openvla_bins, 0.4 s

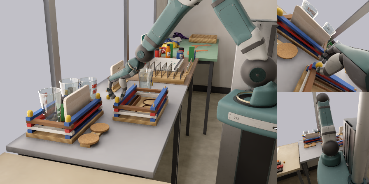R -92 21 1187, -4 93 36, -91 -19 38, 22, tips 15 29 124, 24 66 125, 6 66 125. Base. Camera 1312, 1 -95 -32

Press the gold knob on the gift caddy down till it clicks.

130 120 124 128 128 128 24 128 132 128 128 125 128 128 123 128 128 128 128
